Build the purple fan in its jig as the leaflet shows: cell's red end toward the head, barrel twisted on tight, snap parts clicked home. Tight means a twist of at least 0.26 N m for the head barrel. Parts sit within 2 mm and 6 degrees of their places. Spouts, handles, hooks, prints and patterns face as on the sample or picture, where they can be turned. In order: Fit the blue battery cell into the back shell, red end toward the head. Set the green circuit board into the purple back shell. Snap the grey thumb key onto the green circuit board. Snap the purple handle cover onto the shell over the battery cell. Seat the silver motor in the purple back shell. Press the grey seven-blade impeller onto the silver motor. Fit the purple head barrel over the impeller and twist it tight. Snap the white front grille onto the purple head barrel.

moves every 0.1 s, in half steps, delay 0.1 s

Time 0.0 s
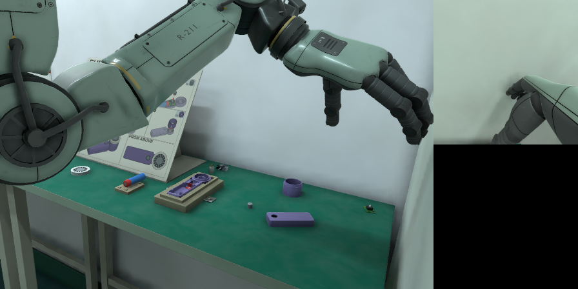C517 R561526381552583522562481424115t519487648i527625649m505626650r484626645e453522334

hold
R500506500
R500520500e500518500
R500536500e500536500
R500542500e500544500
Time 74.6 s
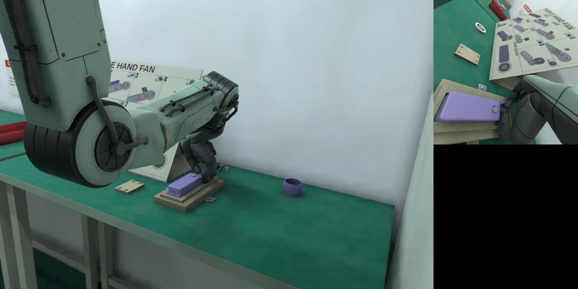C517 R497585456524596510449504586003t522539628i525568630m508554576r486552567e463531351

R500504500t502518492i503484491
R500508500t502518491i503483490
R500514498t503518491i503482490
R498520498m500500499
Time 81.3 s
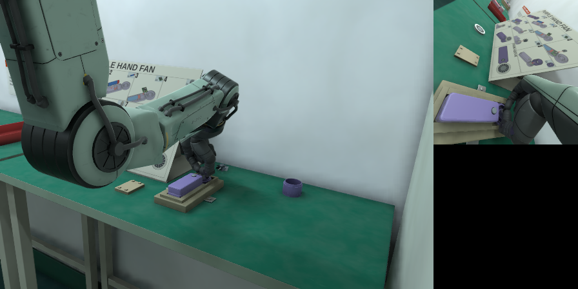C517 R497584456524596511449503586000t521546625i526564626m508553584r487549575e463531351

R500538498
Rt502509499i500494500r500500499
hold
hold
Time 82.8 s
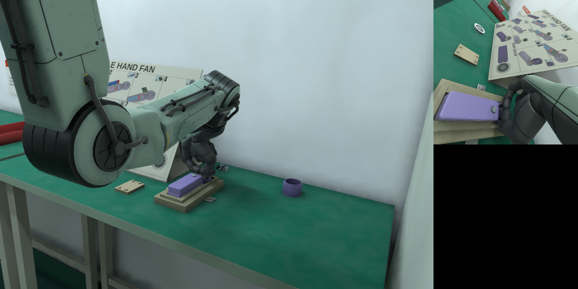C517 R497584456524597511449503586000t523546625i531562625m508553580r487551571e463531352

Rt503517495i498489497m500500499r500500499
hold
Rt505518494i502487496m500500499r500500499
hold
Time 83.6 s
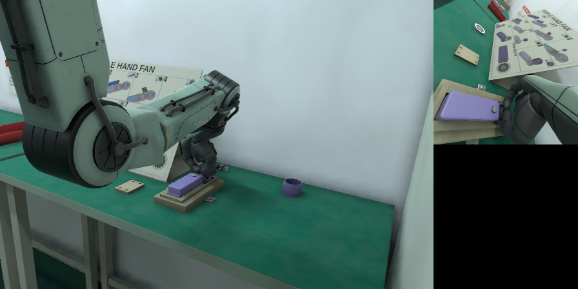C517 R497584456524597510449503586000t520545625i527563625m508553579r487551570e463531351

R502492500t500499501i500502501
R502482500t500498501i500502501
R507482507502498498500t500495501i499506501m500500501r500500501
R518490525502496498500t501490502i498512503m500499505r500499505
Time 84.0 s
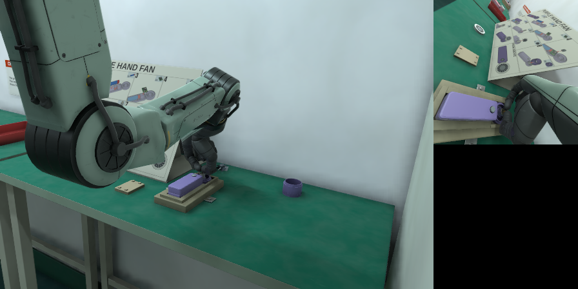C517 R497582456524597510449504586000t520544625i527565626m508553580r487551570e463531351

R530500550504494499500t502488502i497515504m500500507r500499506
R539508573507492497500t501487502i497515503m500500507r500499506
R541510586509490493500t501489503i498512502r500499505
R534508591514490486500t500494501i498507500m499500503
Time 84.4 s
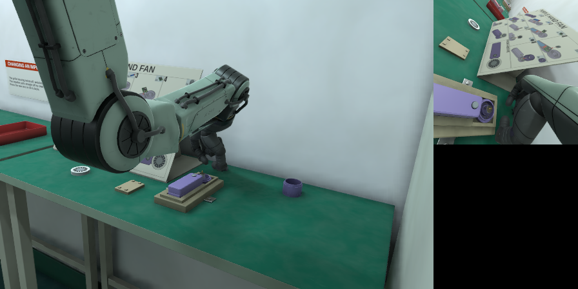C517 R503581466525596514445502583017t521530628i524581630m508552587r487549576e468528360

R523506583517494481500i499503500
R512508565518498479500
R505512545515498480500
R502516523510498487500
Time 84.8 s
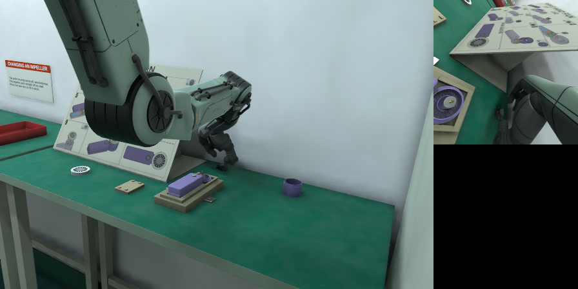C517 R509583486537589526441501581027t521525629i522588630m507552590r487549579e472524372

R503516509
hold
R500504500
hold
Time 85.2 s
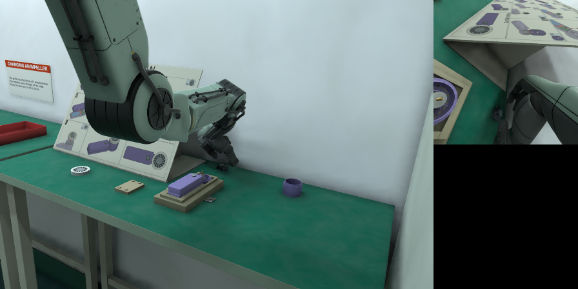C517 R510585488540587529441500580027t521525629i522588630m507552590r487549579e472524372

hold
hold
R502506500
R504512503
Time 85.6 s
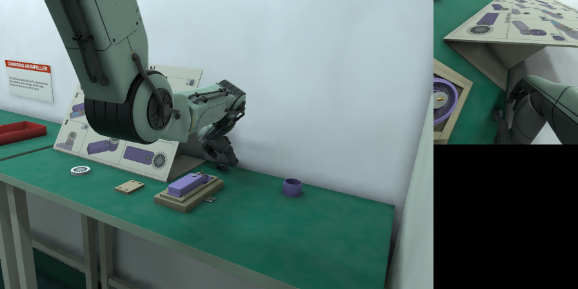C517 R510586488540587530441500580027t521525629i522588630m507552590r487549579e472524372

R506520503
R506524503
R506520503
R504514503
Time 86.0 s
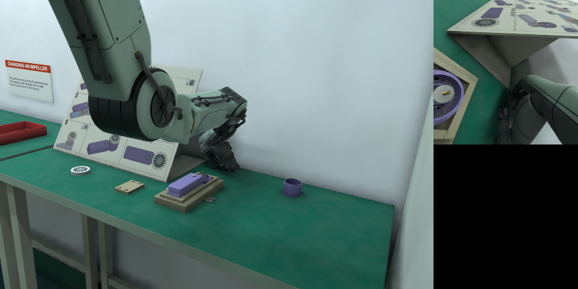C517 R511590489540587529441500580027t521525629i522588630m507552590r487549579e473523374

R502508502
hold
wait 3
R500502498t501503500i500497500
Rt501505500i501495500
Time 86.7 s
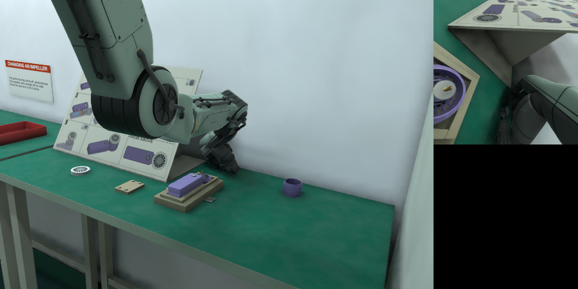C517 R512591489540587530441500580026t521525629i522588630m507552590r487549579e473523375

R500504500
Rt500503500i500495500
Rt500502500
Rt500499500i500499500
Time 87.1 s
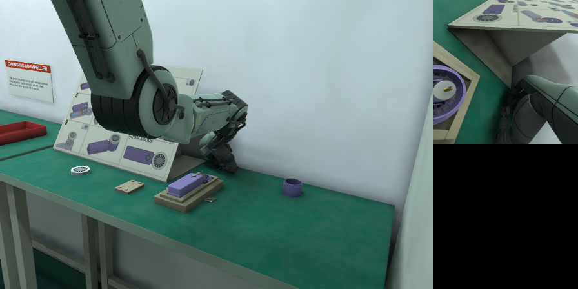C517 R512591489540587530441500580020t522529629i523583630m507552590r487549579e473522375

Rt500502499i500497499m500500497r500500498
Rt501505498i501494498m501500496r500500496
R500502498m501500496
Rt501506498i501493498m500500496r500500497
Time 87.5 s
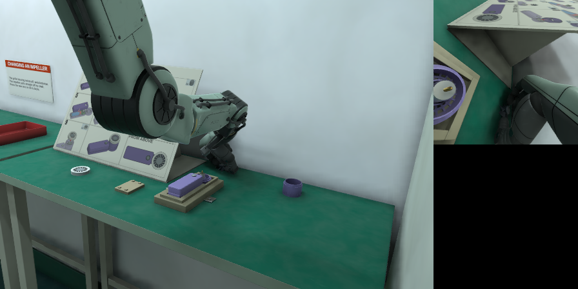C517 R512592489540587530441500580019t522530628i523582630m508553587r487549577e473523375

Ri501493498m500500496r500500497
R500492500i501494499m500500496r500500497
R498482498t500504499m500500496r500501497
R498468488500498500500t500502500i501496500m500500496r500501497
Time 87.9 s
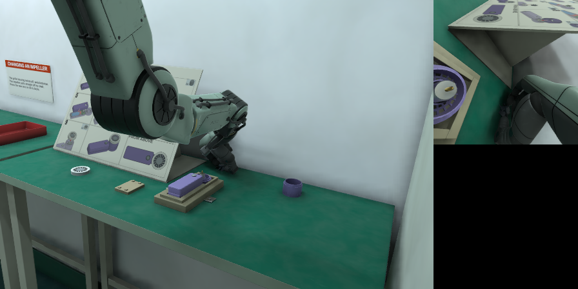C517 R512591489540587529441500580018t523530628i523582630m508553582r487549573e473523374

R497458469500494500500m500501497r500501497
R497462447500484500500r500501498
R494474428500476500500i500495498r500501498
R497480433500470500500t500504498m500500499r500501499
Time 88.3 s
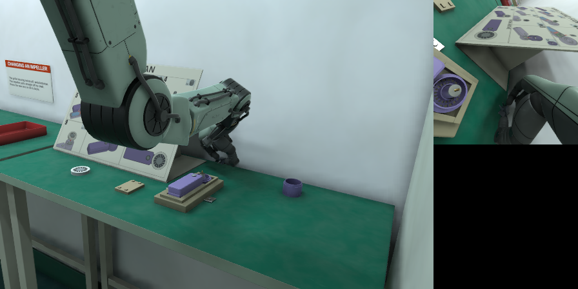C517 R511583482538587532436500577019t523530629i523582631m508553578r487550569e472526368

R497482445500466500500t500505498i501494497r500501499
R494484452500466500500t500506498i501493497
R485486455498466500500m500501499
R469482454498466500500
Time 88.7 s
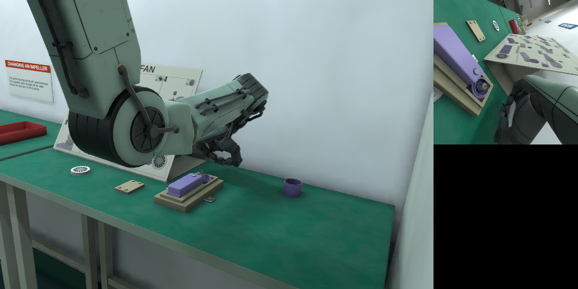C517 R509579469530586541419500559018t523530629i523581630m508553577r487551568e471528360

R455480454498468502500r500500499
R452486458498474502500
R459494469500480500500
R475506482500488500500
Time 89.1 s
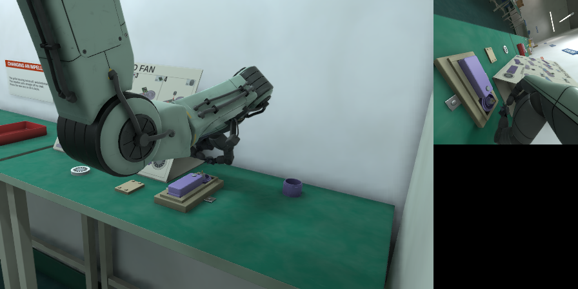C517 R500575460520586546408500539019t523530629i523581630m508554576r487551567e469529356

R491512494498494502500t500505498i501494498
R498510500498496502500t500504498i501495498
Rt500502499i501497499
R500500500m500499501r500500501
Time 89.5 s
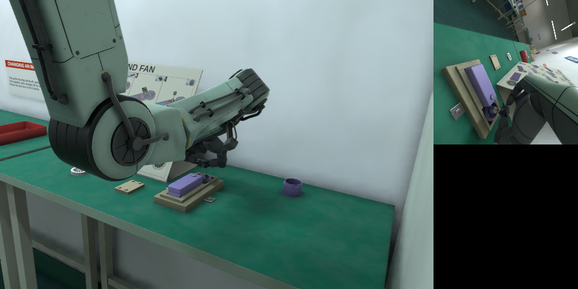C517 R497577457517587547406500533019t523530629i523582630m508554576r487551567e468530355

Ri500497499m500499502r500500502
hold
hold
R500506500
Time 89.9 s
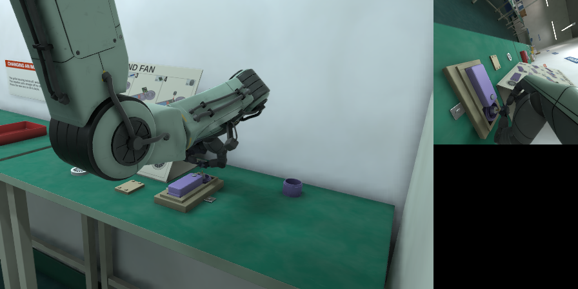C517 R497577457517587547406500533019t523530629i523582630m508553578r487551569e468530355

R500512498
R498514498
R500514500
R500514500
